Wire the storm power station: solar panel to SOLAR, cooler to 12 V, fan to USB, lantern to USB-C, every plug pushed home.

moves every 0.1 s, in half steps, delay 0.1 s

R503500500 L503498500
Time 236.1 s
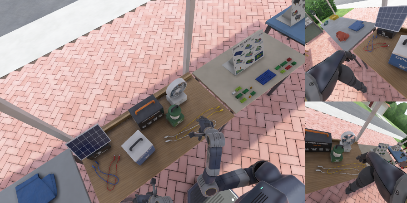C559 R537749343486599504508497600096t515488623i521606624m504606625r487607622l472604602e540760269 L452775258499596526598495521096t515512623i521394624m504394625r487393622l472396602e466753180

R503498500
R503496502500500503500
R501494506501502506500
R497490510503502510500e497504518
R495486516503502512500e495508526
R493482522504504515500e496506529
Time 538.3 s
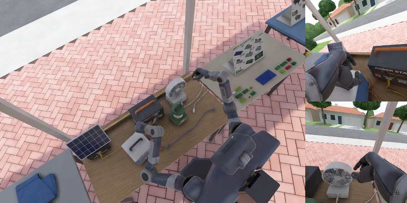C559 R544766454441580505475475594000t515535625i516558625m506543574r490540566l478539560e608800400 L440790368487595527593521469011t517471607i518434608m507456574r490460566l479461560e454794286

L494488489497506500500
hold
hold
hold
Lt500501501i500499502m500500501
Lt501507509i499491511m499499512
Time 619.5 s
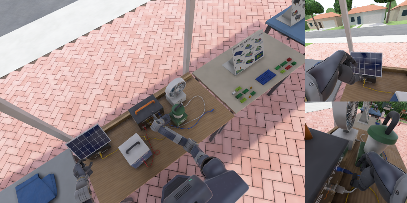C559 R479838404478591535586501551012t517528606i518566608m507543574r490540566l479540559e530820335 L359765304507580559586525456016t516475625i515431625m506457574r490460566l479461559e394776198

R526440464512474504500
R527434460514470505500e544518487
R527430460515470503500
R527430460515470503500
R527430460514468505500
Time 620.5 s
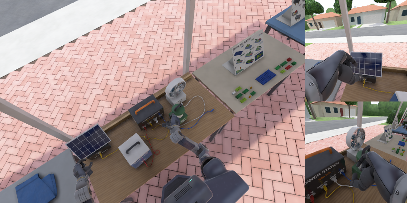C559 R491802384452579538549488587012t517528606i518566608m507543574r490540566l479540559e549828329 L359765304507580559586525456016t516475625i515431625m506457574r490460566l479461559e394776198

R511472485506488502500
R506486492
hold
hold
hold
B499498500
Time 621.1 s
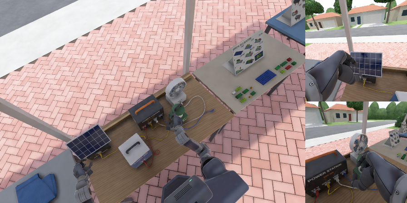C559 R493796380448577537540484590012t517528606i518566608m507543574r490540566l479540559e551827329 L359765304507580559586525456016t516475625i515431625m506457574r490460566l479461559e394776198

B498493501
B496485503
B493477505
B490470506
B488463507
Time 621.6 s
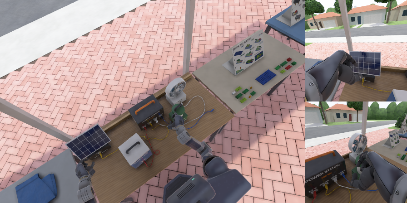C559 R497796382448577537540484590012t517528606i518566608m507543574r490540566l479540559e556827332 L364766304507580559586525456016t516475625i515431625m506457574r490460566l479461559e400776199

B486456509
B484450510
B483446510
B482442511
B481438512
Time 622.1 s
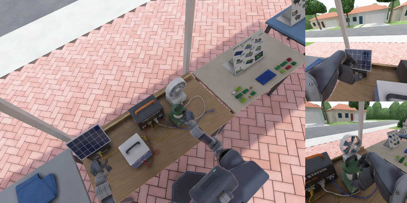C559 R518796390446577535537484592012t517528606i518566608m507543574r490540566l479540559e577827341 L387765308505580559588525459016t516475625i515431625m506457574r490460566l479461559e426776204

B480435513
B479433513
B479433513
B480433513
B480435513
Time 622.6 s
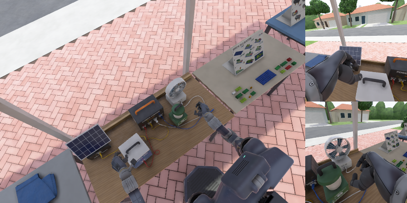C559 R546796402445577532532484593012t517528606i518566608m507543574r490540566l479540559e607827356 L419765314502580559590525463016t516475625i515431625m506457574r490460566l479461559e464776212

B480437512
B481440511
B483444511
B484449510
B485454509
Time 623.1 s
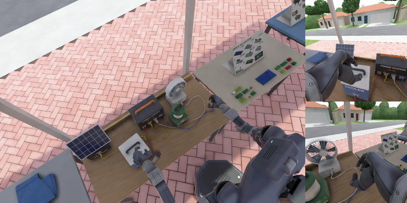C559 R572796415443577529528484595012t517528606i518566608m507543574r490540566l479540559e635827372 L450765321499580559591525468016t516475625i515431625m506457574r490460566l479461559e498776221

B487460508
B490467507
B492474505
B494482503
B497490502
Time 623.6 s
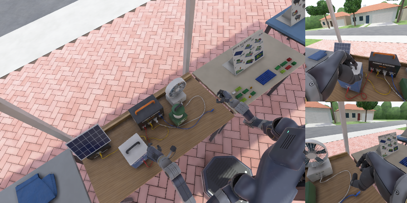C559 R588796424442577528525484596012t517528606i518566608m507543574r490540566l479540559e652827382 L468765326497581559592525470016t516475625i515431625m506457574r490460566l479461559e519776227

hold
hold
hold
hold
hold
